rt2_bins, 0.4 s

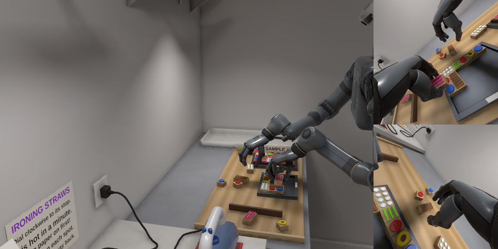R 532 -33 105, 18 3 -98, 85 50 17, 42, tips 17 17 123, 26 77 124, 6 76 124, -13 40 67. L 394 90 100, 8 0 -100, -100 -2 -8, 27, tips 17 -25 124, 25 -68 125, 6 -69 125, -13 -42 57. Base. Camera 280 1515 709, 33 -91 -26, -94 -33 -3

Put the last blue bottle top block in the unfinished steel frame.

0 176 163 128 111 142 207 142 128 128 128 128 128 128 128 128 128 128 128 128 131 66 125 125 108 134 222 128 128 128 128 128 128 128 128 128 128 128 128 128 128 128
